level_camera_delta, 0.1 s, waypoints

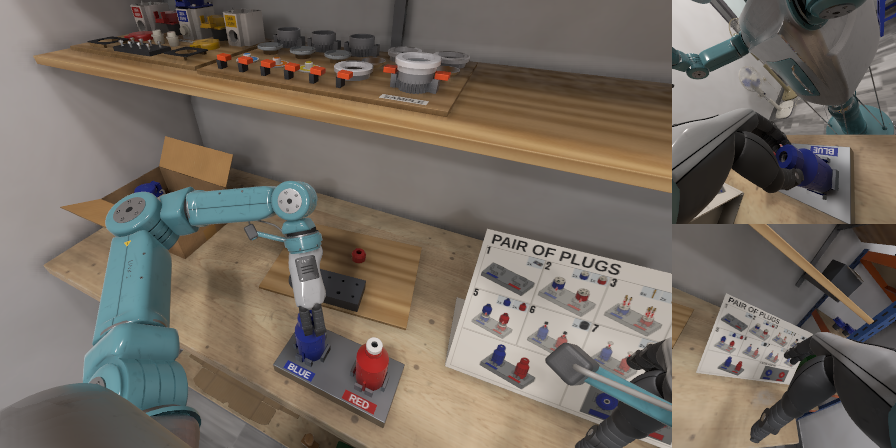R 266 326 122, 1 99 14, 80 -10 60, 96, tips 15 -12 123, 21 106 124, 4 106 125. L -53 524 347, 0 100 0, -31 0 95, 33, tips 16 -22 124, 21 -70 125, 4 -70 125. Base. Camera 668, 0 65 76, 100 0 0

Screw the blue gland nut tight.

R500500500501500500500 L499501501501572500486t500489497i500506498m500505499 B500500500
